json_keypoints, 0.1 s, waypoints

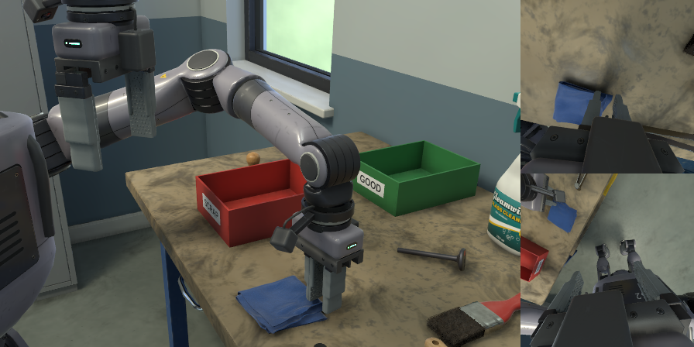R 337 57 305, 0 0 -100, 0 -100 0, 94. L 533 226 33, 1 1 -100, 81 -59 0, 25. Camera 644 -379 485, -30 87 -39, 95 32 0
{"right": {"points": [336.7, 56.6, 424.6, 336.6, 113.6, 304.7, 336.6, -0.4, 304.6]}, "left": {"points": [532.1, 224.9, 153.4, 551.1, 212.8, 33.4, 515.0, 239.2, 33.4]}}

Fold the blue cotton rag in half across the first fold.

{"right": {"points": [336.7, 56.6, 424.5, 336.5, 113.6, 304.5, 336.5, -0.4, 304.5]}, "left": {"points": [533.1, 223.3, 141.9, 552.1, 211.4, 21.9, 516.0, 237.8, 21.9]}}
